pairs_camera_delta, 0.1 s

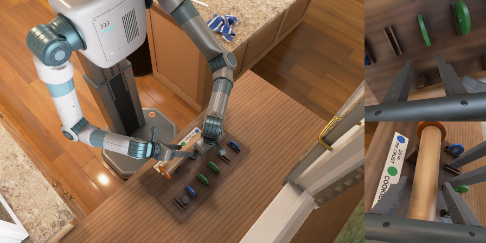R 12 134 1261, 72 10 68, 63 30 -71, 72. L 116 146 1259, 1 48 88, -81 51 -28, 48. Base. Camera 1248, -1 -49 -87

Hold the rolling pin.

R: position x=+11 y=+2 z=+12 rotation rx=-0.1 ry=+0.1 rz=+0.1 | L: position x=+0 y=+0 z=+0 | base forward=+0 left=+0 turn_left=+0.0
